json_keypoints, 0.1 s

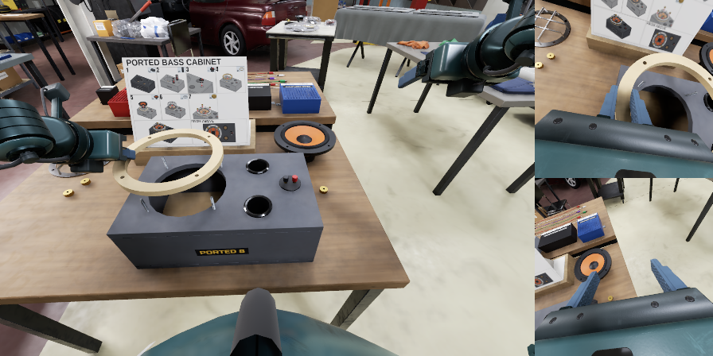R 552 -345 378, 82 -12 -56, -15 -99 -1, 90. L 510 301 247, 71 -1 -70, 0 -100 1, 23. Base. Head -2 43. Camera 112 -3 533, 74 -3 -68, -4 -100 0
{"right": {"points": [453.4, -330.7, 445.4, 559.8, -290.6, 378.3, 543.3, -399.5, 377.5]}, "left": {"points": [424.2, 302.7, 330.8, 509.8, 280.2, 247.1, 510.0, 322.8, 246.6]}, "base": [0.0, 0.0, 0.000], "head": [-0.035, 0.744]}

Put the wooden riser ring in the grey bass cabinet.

{"right": {"points": [453.4, -330.6, 445.3, 559.8, -290.5, 378.3, 543.3, -399.4, 377.5]}, "left": {"points": [416.8, 284.6, 320.5, 502.2, 267.7, 236.5, 502.3, 297.6, 236.0]}, "base": [0.0, 0.2, 0.000]}
